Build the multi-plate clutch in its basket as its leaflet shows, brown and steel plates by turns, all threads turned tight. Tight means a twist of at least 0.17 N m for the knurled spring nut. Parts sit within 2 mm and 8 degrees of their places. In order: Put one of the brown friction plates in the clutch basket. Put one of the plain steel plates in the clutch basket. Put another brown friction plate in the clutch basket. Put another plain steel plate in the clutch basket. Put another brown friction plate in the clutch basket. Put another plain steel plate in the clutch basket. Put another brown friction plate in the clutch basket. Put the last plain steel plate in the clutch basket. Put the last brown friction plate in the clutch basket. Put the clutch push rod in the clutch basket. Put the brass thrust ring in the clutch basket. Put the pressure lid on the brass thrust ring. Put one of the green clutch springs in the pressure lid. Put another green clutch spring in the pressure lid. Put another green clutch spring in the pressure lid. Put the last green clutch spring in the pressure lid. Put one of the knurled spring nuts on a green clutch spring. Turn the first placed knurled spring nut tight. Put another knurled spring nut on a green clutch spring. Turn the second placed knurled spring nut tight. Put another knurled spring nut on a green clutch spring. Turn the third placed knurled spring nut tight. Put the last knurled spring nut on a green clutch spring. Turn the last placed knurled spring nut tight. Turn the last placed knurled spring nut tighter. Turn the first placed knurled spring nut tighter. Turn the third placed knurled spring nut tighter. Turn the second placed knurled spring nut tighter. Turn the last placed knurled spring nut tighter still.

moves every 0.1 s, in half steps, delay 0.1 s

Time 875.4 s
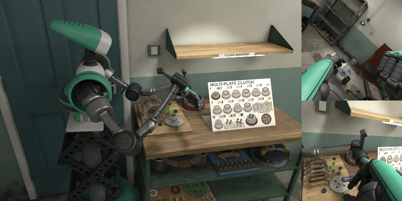C527 R523624511472589537550481584002t515534624i516560625m506544574r490540566l479539560e473641436 L539637514443519420419500558096t515534608i521373609m504372611r487372607l470377586e470653589

R496510513500496500500 L509506513e504494514
R491518531500490500500 L519512528e511486528
R484530558500482500500 L536522551499498502500e519472543
R478540581500476500500 L549528570e524458548
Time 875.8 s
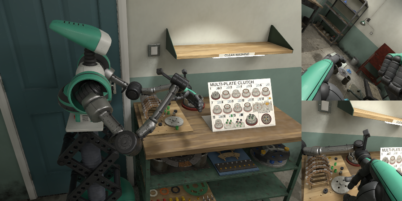C527 R521626514470589536547481586002t515534624i516560625m506544574r490540566l479539560e474642437 L541638516443519420419500558096t515534608i521373609m504372611r487372607l470377586e471652591

R472548594500472500500 L551528587499496502500e526452547
R471552598500472500500 L542522595e520458539
R471552598500470500500 L520508599500500500500e510472538
R469554597500470500500 L502496598e500488544
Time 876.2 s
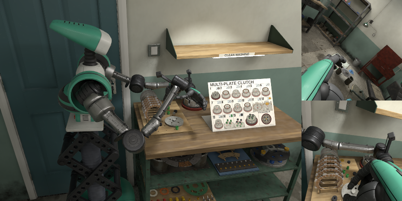C527 R516636532464589529530482593002t515534624i516560625m506544574r490540566l479539560e479647448 L551643533444518419418500557096t515534608i521373609m504372611r487372607l470377586e475643601

R468552599502470499500 L492488589501504498500e493494542
R468552599502470499500 L490490574
R471550596501472498500 L492494545
R474546586500474500500 L496496522
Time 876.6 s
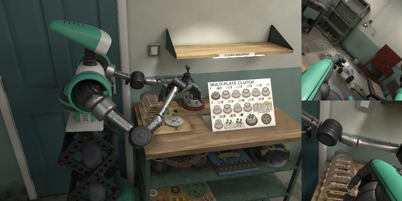C527 R510647552458588521509481598002t515534624i516560625m506544574r490540566l479539560e484652463 L550642552443519420419500558096t515534608i521373609m504372611r487372607l470377586e475641609

R480536565500480500500
R486522542502488499500
R493510519
R496504505500498500500
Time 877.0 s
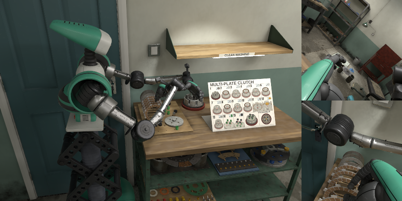C527 R506655566456588514494481598002t515534624i516560625m506544574r490540566l479539560e487653475 L550641555443519420419500558096t515534608i521373609m504372611r487372607l470377586e475641610

R500500500500500500500
hold
R501500498
R497510495
